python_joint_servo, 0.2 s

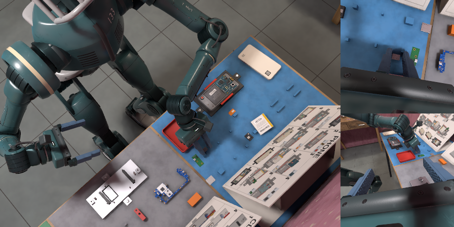R joints -13 33 43 139 -66 89 -49, 287 -232 201, 35 88 -32, 94 -30 18, 110. L joints 60 18 -74 98 -150 86 69, 534 21 22, 57 -3 -82, -6 -100 0, 24. Torso joints 329. Base. Camera 791 -321 1400, -29 24 -93, 73 68 -5
right.servo_j([-0.228, 0.570, 0.756, 2.424, -1.151, 1.558, -0.849])
right.gripper.move(0.110)
left.servo_j([1.049, 0.322, -1.294, 1.709, -2.623, 1.499, 1.199])
left.gripper.move(0.024)
torso.move(0.329)
base.move(0.000, 0.000, 0.000)

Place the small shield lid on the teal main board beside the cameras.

left.servo_j([1.043, 0.322, -1.298, 1.705, -2.629, 1.491, 1.200])
